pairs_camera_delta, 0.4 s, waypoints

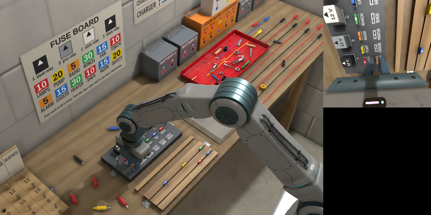R -94 188 1360, -2 69 72, 75 48 -44, 18. Base. Camera 1150, 1 -69 -72

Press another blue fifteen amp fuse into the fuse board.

position x=+8 y=-10 z=-18 | base forward=+0 left=+0 turn_left=+0.0
